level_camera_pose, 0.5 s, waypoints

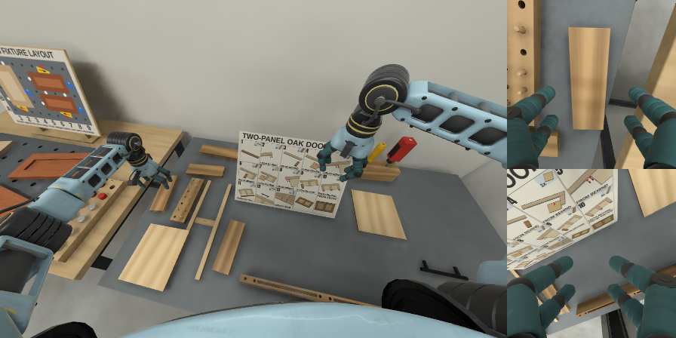R 230 366 296, 0 100 0, 78 0 -62, 38, tips 19 -28 131, 19 27 131, -19 27 131, -19 -28 131. L -400 580 393, 0 100 -1, -100 0 4, 79, tips 19 48 131, 19 -47 131, -19 -48 131, -19 48 131. Base. Camera 668, 0 78 63, 100 0 0
R557592324500600500578500438038t500500500i500500500m500500500r500500500 L400645348500600499400500504079t500500500i500500500m500500500r500500500 B500500500

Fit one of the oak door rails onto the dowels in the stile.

R557592324500600500578500438039i500501500m500501500 L401663349500600500400500504080
